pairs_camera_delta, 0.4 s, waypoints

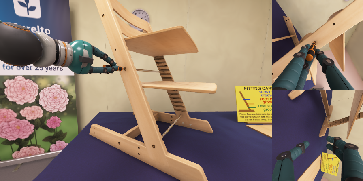R 422 109 262, -17 38 91, -11 -92 37, 46, tips 0 -32 145, 12 31 147, -12 32 146. L -89 -97 401, 56 -6 82, 24 -94 -23, 1, tips 0 -2 152, 12 -29 158, -12 -11 156. Base. Head 5 7. Camera 364, 0 -99 -13

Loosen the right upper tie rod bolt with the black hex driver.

R: position x=+0 y=+1 z=+1 rotation rx=-0.1 ry=+0.0 rz=+0.0 grip=+1 thumb thumb_x=+0 thumb_y=+0 thumb_z=+0 index index_x=+0 index_y=+0 index_z=+0 middle middle_x=+0 middle_y=+0 middle_z=+0 | L: position x=+0 y=-3 z=+4 rotation rx=-1.7 ry=+0.1 rz=-1.8 grip=-1 thumb thumb_x=+0 thumb_y=-40 thumb_z=-26 index index_x=+0 index_y=+58 index_z=-21 middle middle_x=+0 middle_y=+23 middle_z=-7 | base forward=+0 left=+0 turn_left=+0.0 | head pan=-0.1 tilt=+0.0
